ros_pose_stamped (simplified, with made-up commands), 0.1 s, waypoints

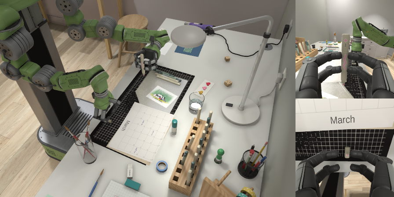R 471 -181 40, 1 2 -100, -2 -100 -2, 24, tips 19 -20 130, 18 20 130, -18 20 131, -18 -20 131. L 552 49 187, 0 -100 0, -100 0 0, 9, tips 18 12 130, 18 -12 129, -18 -13 129, -18 12 129. Base. Camera 987 -783 973, -30 61 -73, 91 41 -4
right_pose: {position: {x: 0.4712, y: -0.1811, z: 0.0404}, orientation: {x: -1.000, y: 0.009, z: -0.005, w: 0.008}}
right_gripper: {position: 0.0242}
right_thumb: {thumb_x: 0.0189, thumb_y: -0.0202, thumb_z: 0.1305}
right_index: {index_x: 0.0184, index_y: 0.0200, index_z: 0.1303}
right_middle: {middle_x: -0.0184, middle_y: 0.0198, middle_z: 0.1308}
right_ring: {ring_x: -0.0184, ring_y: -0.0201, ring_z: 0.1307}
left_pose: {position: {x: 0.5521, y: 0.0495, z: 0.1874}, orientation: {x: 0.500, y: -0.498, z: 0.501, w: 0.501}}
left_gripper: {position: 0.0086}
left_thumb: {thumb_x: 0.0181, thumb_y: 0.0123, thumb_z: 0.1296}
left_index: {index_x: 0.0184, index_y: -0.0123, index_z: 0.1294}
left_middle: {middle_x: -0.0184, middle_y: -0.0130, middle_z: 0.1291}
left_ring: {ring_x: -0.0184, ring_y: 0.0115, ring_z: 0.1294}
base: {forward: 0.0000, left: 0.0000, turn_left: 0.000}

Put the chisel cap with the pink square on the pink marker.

right_pose: {position: {x: 0.4620, y: -0.1874, z: 0.0298}, orientation: {x: -0.999, y: 0.035, z: 0.000, w: -0.001}}
right_gripper: {position: 0.0253}
right_index: {index_x: 0.0184, index_y: 0.0204, index_z: 0.1301}
right_middle: {middle_x: -0.0184, middle_y: 0.0200, middle_z: 0.1309}
right_ring: {ring_x: -0.0184, ring_y: -0.0198, ring_z: 0.1309}
left_pose: {position: {x: 0.5523, y: 0.0493, z: 0.1874}, orientation: {x: 0.498, y: -0.503, z: 0.502, w: 0.497}}
left_gripper: {position: 0.0000}
left_thumb: {thumb_x: 0.0184, thumb_y: -0.0015, thumb_z: 0.1199}
left_index: {index_x: 0.0194, index_y: 0.0098, index_z: 0.1151}
left_middle: {middle_x: -0.0174, middle_y: 0.0089, middle_z: 0.1153}
left_ring: {ring_x: -0.0174, ring_y: -0.0115, ring_z: 0.1142}
base: {forward: 0.0005, left: -0.0006, turn_left: 0.000}
